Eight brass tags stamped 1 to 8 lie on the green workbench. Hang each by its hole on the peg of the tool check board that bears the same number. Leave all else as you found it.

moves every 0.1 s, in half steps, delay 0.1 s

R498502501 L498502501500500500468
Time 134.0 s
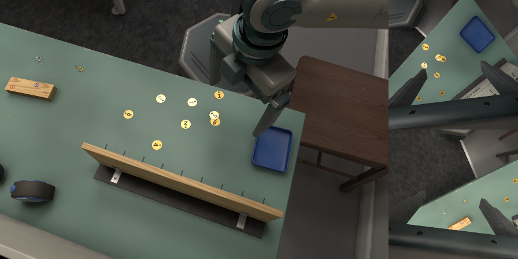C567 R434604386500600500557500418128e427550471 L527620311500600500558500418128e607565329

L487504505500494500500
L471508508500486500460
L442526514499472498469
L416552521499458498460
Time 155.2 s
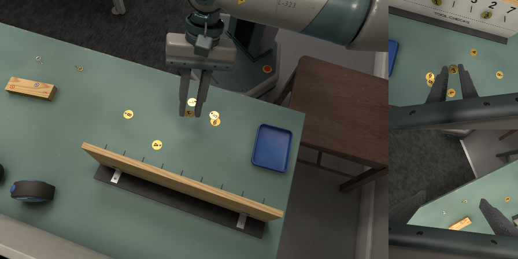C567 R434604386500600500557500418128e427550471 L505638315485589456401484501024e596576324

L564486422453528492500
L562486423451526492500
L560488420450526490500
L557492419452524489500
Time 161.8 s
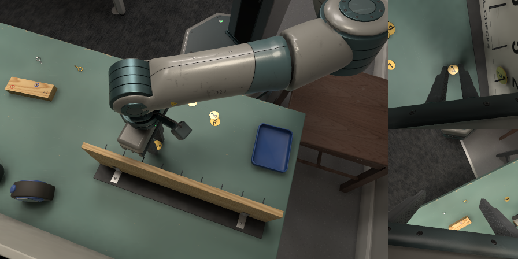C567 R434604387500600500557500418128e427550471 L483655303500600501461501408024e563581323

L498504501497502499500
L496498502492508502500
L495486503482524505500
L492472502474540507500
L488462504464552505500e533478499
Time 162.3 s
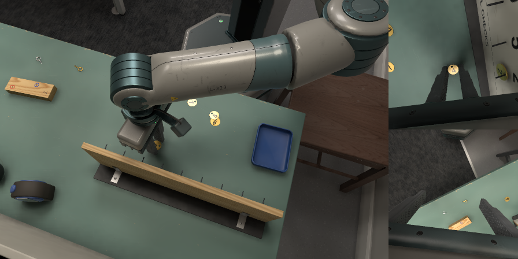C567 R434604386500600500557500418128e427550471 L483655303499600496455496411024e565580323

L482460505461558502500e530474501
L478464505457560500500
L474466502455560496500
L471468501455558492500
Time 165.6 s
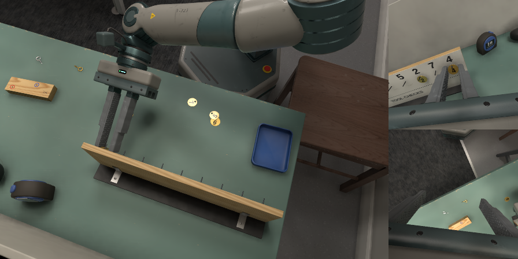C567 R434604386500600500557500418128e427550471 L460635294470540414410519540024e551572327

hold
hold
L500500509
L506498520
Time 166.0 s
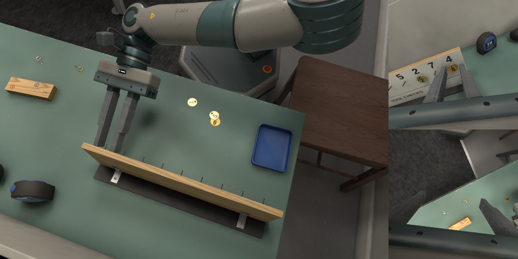C567 R434604386500600500557500418128e427550471 L460635294470540414410519540030e551572327

L521496536506500499500
L540494551514496502500
L570500565535490502500
L595506571555484506503e604482485
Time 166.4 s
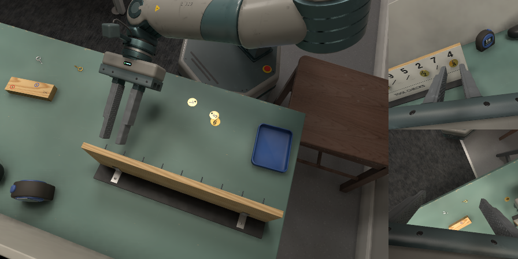C567 R434604386500600500557500418128e427550471 L464634300470543415410517540030e553571327

L615514567568478506500
L624522562576474504500
L626528557577470501500
L625534551578466498500
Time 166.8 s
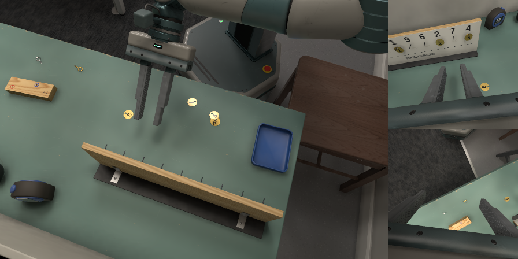C567 R434604386500600500557500418128e427550471 L483636312477571434405500532033e573569324

L625540546577462492500e623528504
L620546542575462488500e612532508
L604550536570464487500e588534509
L584554529561466487500e564534507
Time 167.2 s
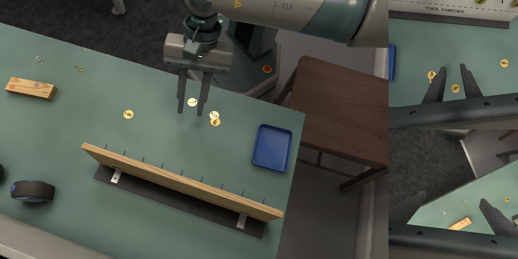C567 R434604386500600500557500418128e427550471 L506642320490595470401492508033e594573325

L554548517543474487500
L527538509525484492500
L509522504
L501510502504498498500
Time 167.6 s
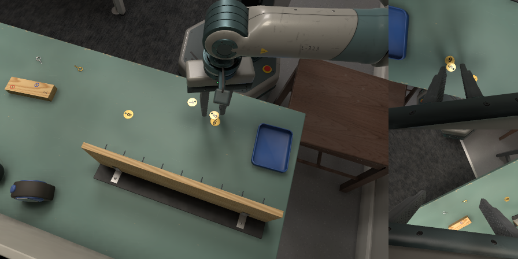C567 R434604386500600500557500418128e427550471 L518651324499600498400499490033e601577325

L498502501
hold
hold
L497512499
L496522500499502503500
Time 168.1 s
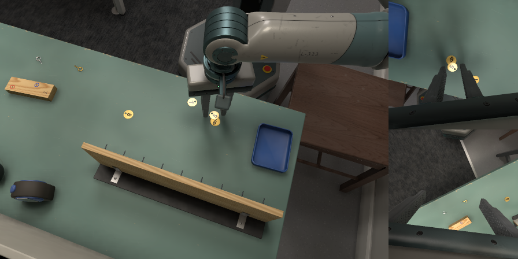C567 R434604386500600500557500418128e427550471 L519652324500600500401500489033e602578325

L496526502
L498520501
L498512501
hold
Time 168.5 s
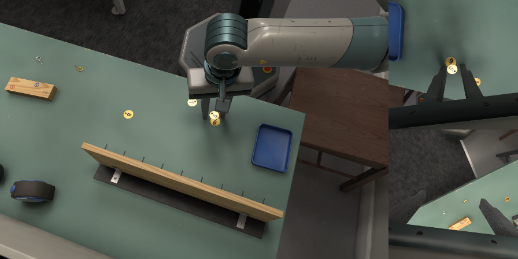C567 R434604386500600500557500418128e427550471 L519656324499600500401498490033e602579325

L498508501500500500489
hold
hold
L496508500501500502500
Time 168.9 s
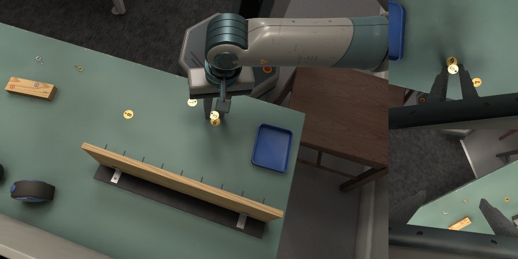C567 R434604386500600500557500418128e427550471 L519656324499600500401499490024e602579325

hold
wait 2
L493500499498496501500
L493492499496490500500
L488478495487474505500
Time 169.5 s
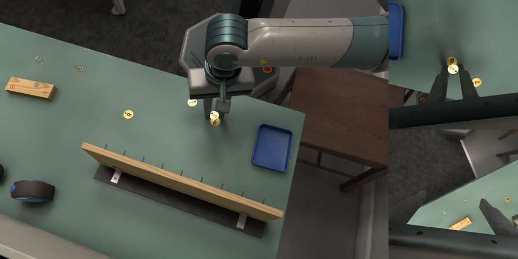C567 R434604387500600500557500418128e427550471 L519656324499600500401499489024e602579325

L486462491478458509500
L483456484471444517500
L478458480469438523500
L473464473471436526500e511494503
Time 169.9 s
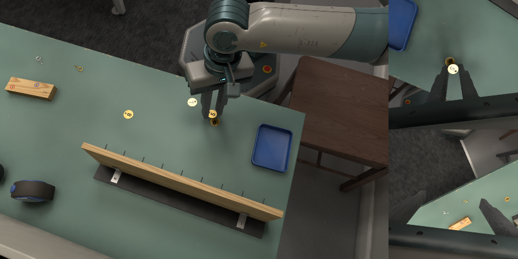C567 R434604386500600500557500418128e427550471 L517650322495599487406491467024e603578325

L469466471472436528500e501490502
L466470468472436533500
L467472467472438537500
L467474465474440541500
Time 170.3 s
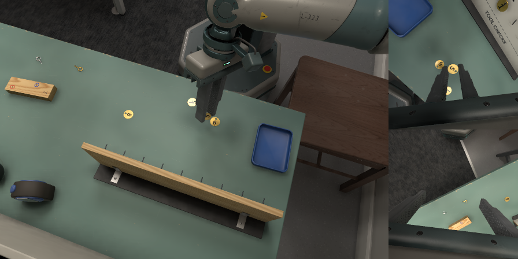C567 R434604386500600500557500418128e427550471 L512643317487593465430467437024e602576326

L466476464475442544500
L463478463477444548500
L463482463478446549500
L465484462478450554500
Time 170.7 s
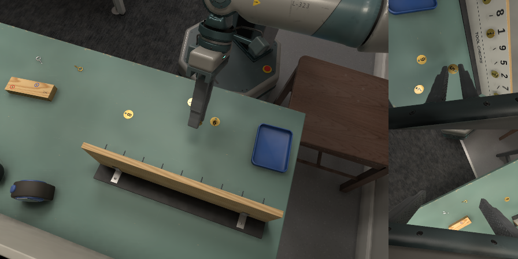C567 R434604386500600500557500418128e427550471 L506639310480581445469442425024e599577325

L465486462479452556500e491516496
L465486462481456559500
L464486460480458562500
L466490459481460564500
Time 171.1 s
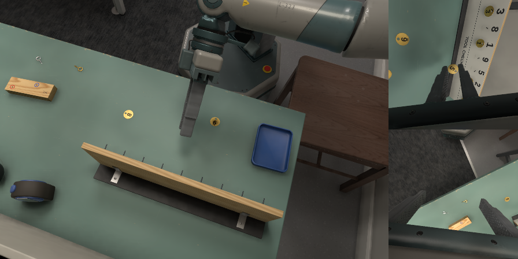C567 R434604386500600500557500418128e427550471 L500635303474565428515430431024e595579324

L465492457482464565500
L466494457484468569500
L469496457486474568500e490542498
L474500462486480561500e494534496
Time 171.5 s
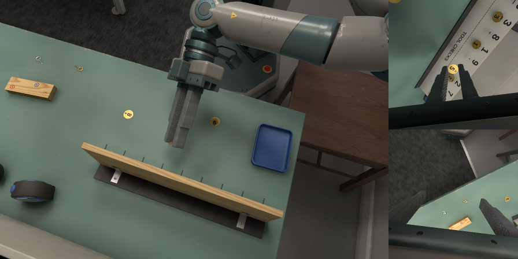C567 R434604386500600500557500418128e427550471 L494634295470545415559439447024e590586323

L478502466489486548500
L485504474493492530500
L489502483497496515500
L494502492498498505500
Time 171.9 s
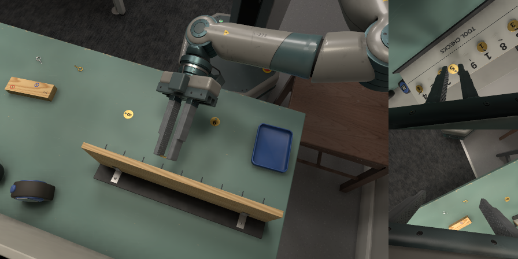C567 R434604386500600500557500418128e427550471 L491633288468528410581458458024e587591322

hold
hold
L498502501500500500500
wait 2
L496500497
L495500496
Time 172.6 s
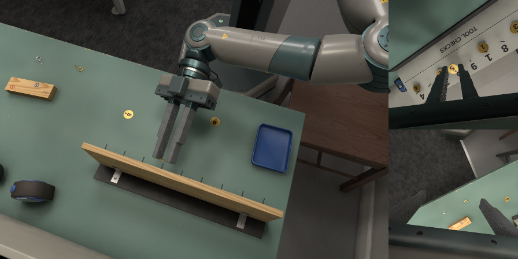C567 R434604386500600500557500418128e427550471 L490634287468527409582460459024e587592322

L494502492
L493502490
L494504488
L494504488
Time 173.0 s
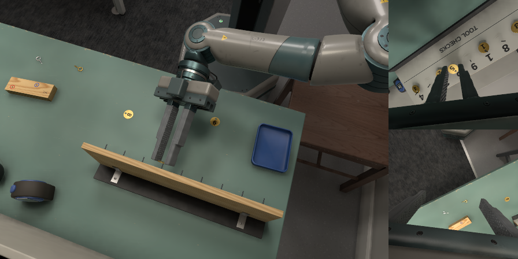C567 R434604386500600500557500418128e427550471 L490634286468527409582460459024e587592322

L495504489
L495504494
L495502496
hold
